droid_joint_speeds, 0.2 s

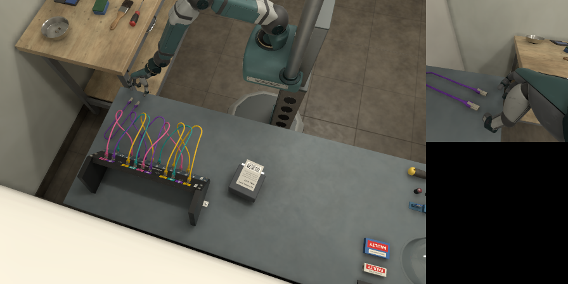R joints -27 52 100 -18 52, 624 329 871, 6 57 -82, 98 -21 -7, 42, tips 15 7 119, 15 86 119, 6 43 74. Torso joints 672. Base. Camera -18 934 2090, 16 -35 -93, -95 -30 -5

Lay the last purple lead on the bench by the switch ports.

[-0.01, 0.01, -0.02, 0.01, 0.01, 0.56, 0.006, 0.001, 0.000, 0.000, 0.000, 0.000, 0.000, 0.000, 0.000, 0.000, 0.000, 0.000, 0.00]
